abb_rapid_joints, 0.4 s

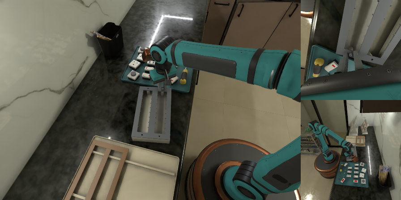R joints 39 -1 110 0 72 24, 502 -354 62, -1 0 -100, 89 45 -1, 18. Base. Camera 513 157 692, 6 -57 -82, -100 -6 -3
MoveAbsJ [38.7,-1.4,110.1,-0.3,71.6,24.4], vmax, fine, tool0;
g_MoveTo 17.8;
Set_base [0.0,0.0,0.0];

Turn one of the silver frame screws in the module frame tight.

MoveAbsJ [38.8,-1.5,110.2,0.0,71.5,-36.3], vmax, fine, tool0;
Set_base [-0.1,-0.1,0.0];
